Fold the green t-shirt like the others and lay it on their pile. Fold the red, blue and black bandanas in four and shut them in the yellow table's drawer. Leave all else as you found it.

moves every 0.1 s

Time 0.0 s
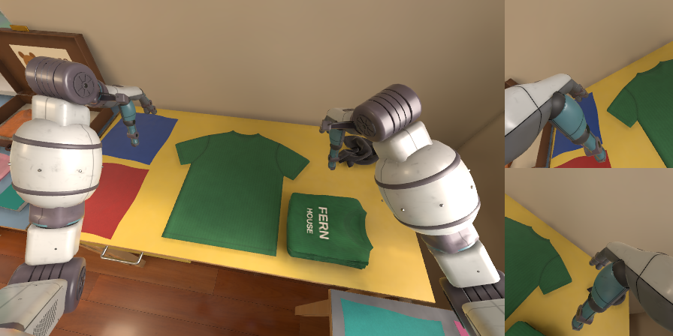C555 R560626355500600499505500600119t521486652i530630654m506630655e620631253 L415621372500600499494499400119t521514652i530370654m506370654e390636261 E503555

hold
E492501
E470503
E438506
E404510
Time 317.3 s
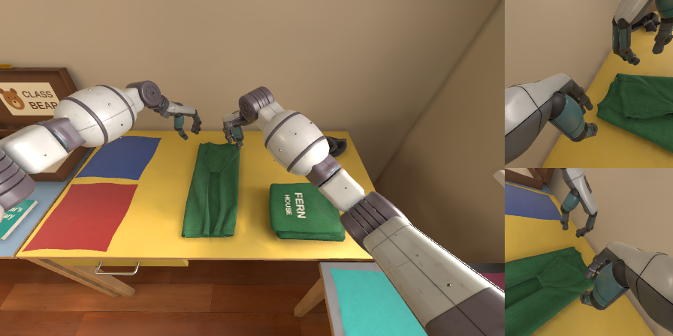C548 R483646413500600498445501584033t522531653i530584655m506585655e572617307 L434650430500600500438500421032t521468653i530415655m506415654e380577305 E500548

R497514550502509500500 L514510509501486500500
R497517548502510500500 L515513508500485500500
R496525539501510500500 L514520505500484500500e508501505
R495531528502510499500 L513525504500485501500
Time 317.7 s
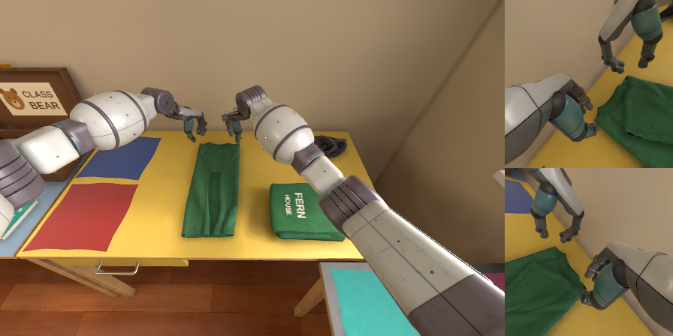C548 R482654430500600498457501590033t522531653i530584655m506585655e559610314 L440656433500600499456500410032t521468653i530415655m506415654e383578308 E500548

R495530515502507499500 L509525501500490501500
R496524506502504500500 L505520500501495500500
R498513501 L501511500501498500500
R500506499501501500500
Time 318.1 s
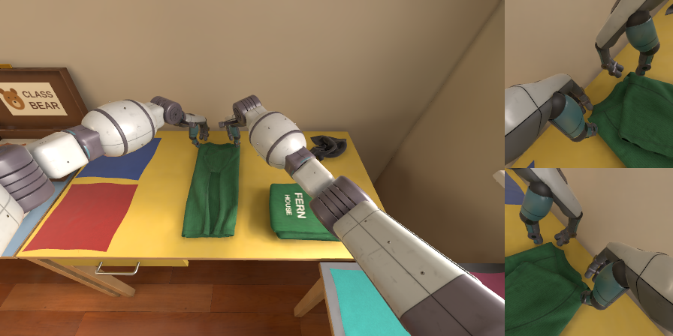C548 R481663433500600500462500592033t522531653i530584655m506585655e554610313 L442663433500600500463500407032t521468653i530415655m506415654e386581308 E500548

hold
hold
hold
R500506500 L500507500
R500513500 L500513500
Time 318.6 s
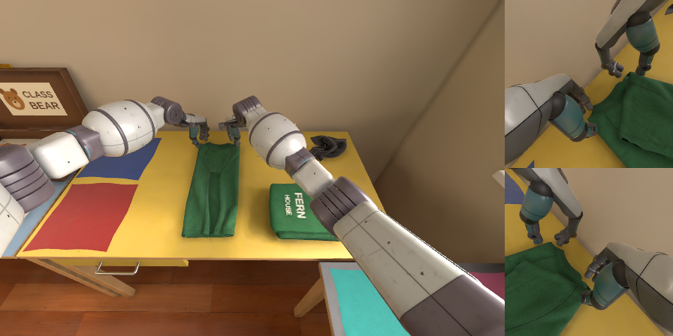C548 R481663433500600500462500593033t522531653i530584655m506585655e554611313 L442664433500600500463500407032t521468653i530415655m506415654e386581308 E500548

R500518500 L500518499
R499516501e499501500 L500516500
R499512500 L500512500
R500508500 L500509500
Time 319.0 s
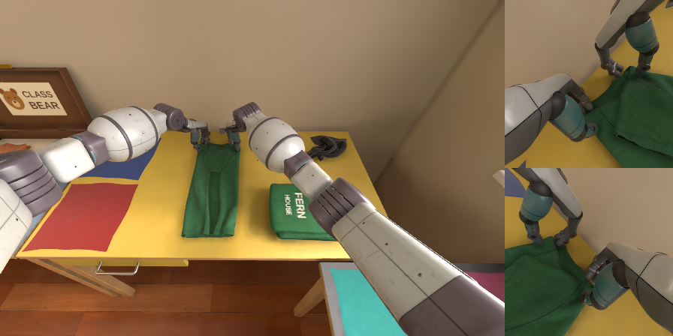C548 R481669433500600500462500593033t522531653i530584655m506585655e553611313 L442670433500600500463500407032t522468653i530415655m506415654e388584308 E500548

hold
R500503500
hold
hold
R500503500t500502500i500499500m500498500 L500504499i500502500m500502500
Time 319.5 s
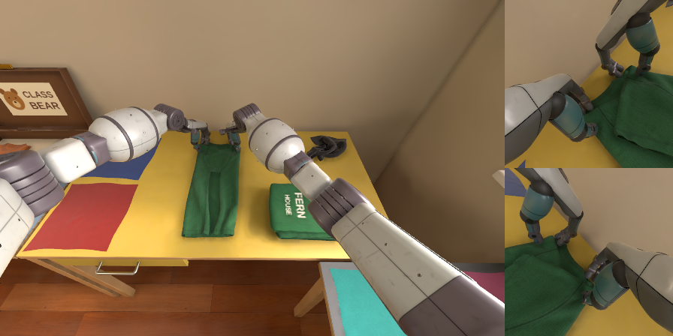C548 R481670433500600500462500593032t521532653i530584655m506585655e552611313 L442670433500600500463500407032t521468653i530415655m506415654e388585309 E500548

R501502499t500505500i500495500m500495500 L499504498t500496500i500505500m500505500
R501502498t500505500m500495500 L499504497i500505500m500505500
R501502498t500505500i500495500m500495500 L499504497i500505500m500505500
R500502498t500504500i500495500m500495500 L499504497t500497500i500505500m500505500
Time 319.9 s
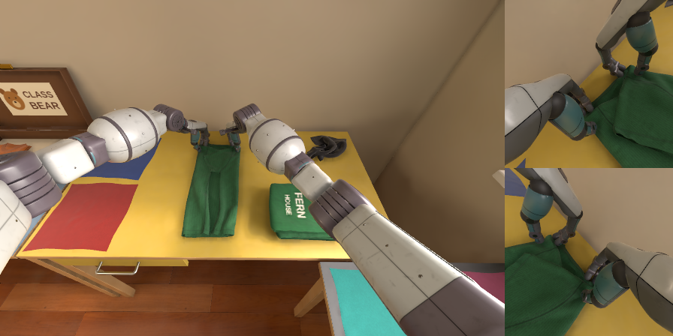C548 R481670432500600500462500593023t521536653i530580655m506579655e553612313 L442670432500600500463500407023t521464653i530421655m506421655e387585308 E500548

R501503498t501504500i500495500m500495500 L499504497i500505500m500505500
R501502497t501504500i500495500m500495500 L499504497t500498501i500506500m500505500
R501502497t501505500i500495500m500495500 L499504497t500498501i500506500m500505500
R501502497t501504500i500495500m500494500 L499504497t501497501i500506500m500505500
